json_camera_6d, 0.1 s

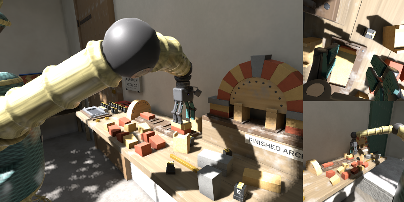R 154 80 882, 7 97 23, -80 20 -56, 72. Camera 1246, -7 -97 -23
{"arm": {"position": [0.154, 0.080, 0.882], "rotation": [0.592, 0.143, -0.793, -0.802, 0.196, -0.563], "gripper": 0.072}}

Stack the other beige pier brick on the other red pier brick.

{"arm": {"position": [0.170, 0.087, 0.831], "rotation": [0.631, 0.133, -0.765, -0.772, 0.204, -0.602], "gripper": 0.072}}
